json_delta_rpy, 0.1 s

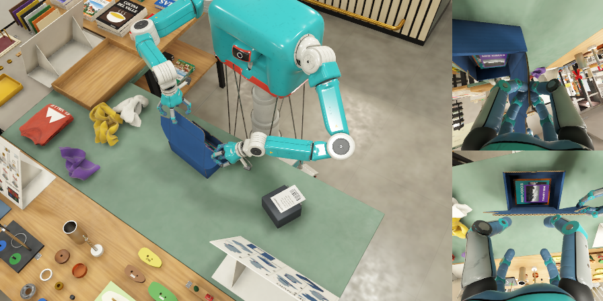R 461 -37 318, 0 -1 -100, 69 72 -1, 70, tips 0 -42 123, 42 0 123, 0 42 123, -42 0 123. L 440 137 160, 46 -67 -59, 58 73 -37, 4, tips 0 9 120, 7 0 119, 0 -8 121, -8 0 120. Base. Camera 951 882 1501, -35 -45 -82, -71 70 -8

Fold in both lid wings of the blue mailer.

{"left": {"grip": 0.00}}
